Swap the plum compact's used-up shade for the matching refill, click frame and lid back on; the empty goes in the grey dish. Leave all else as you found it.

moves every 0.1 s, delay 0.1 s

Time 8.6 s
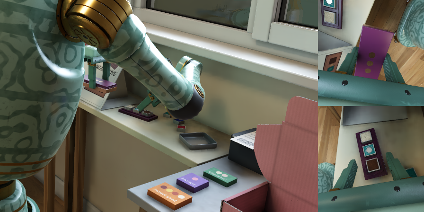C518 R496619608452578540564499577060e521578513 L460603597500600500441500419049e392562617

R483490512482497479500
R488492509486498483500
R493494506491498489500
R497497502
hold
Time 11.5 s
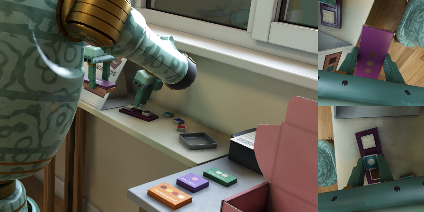C518 R494618609474594522563499578026e521567524 L461603597500600500441500419049e392562617

R532494463500520500500e527511457
R536497459499522500500
R538499458499522500500e526503451
R538499458499522501500e523499451
R538500457500523501500
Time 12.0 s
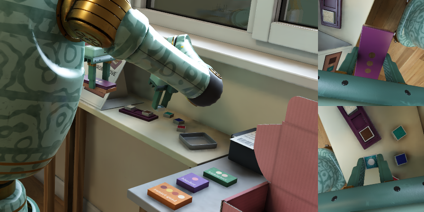C518 R513616589484594530587499549026e535570499 L461603597500600500441500419049e392562617

R537500457500523500500
R537500457499522500500
R537500458499522500500
R533503463500520500500
R526507470500516500500
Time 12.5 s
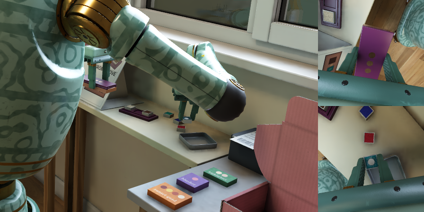C518 R533615567497594534599500510026e540569475 L461603597500600500441500419049e392562617

R517509481499510500500
R508508491
R502505498500501499500
hold
hold
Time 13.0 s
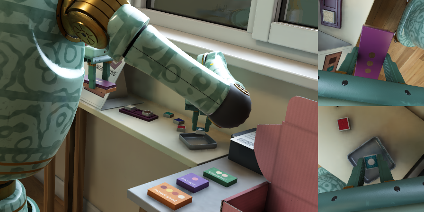C518 R539619561501594534600500498026e540569470 L461603597500600500441500419049e392562617

hold
R499504498
R498509497
R498515497500500501500
R498517498
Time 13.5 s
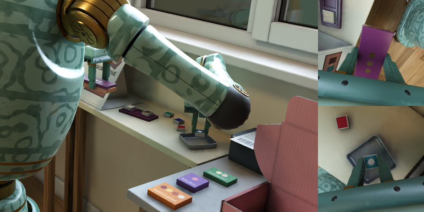C518 R539622560501594534600500498026e539570469 L461602597500600500441500419049e392562617

R499514498
R499507499
R499502500
hold
hold
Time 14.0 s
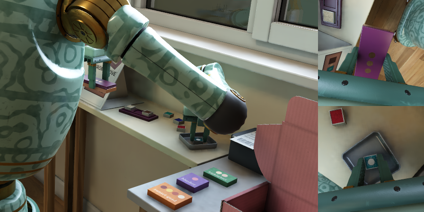C518 R538627559501594534600500498026e538572468 L461602597500600500441500419049e392562617

R499501500500500500511
hold
hold
hold
R500496500
R500491500
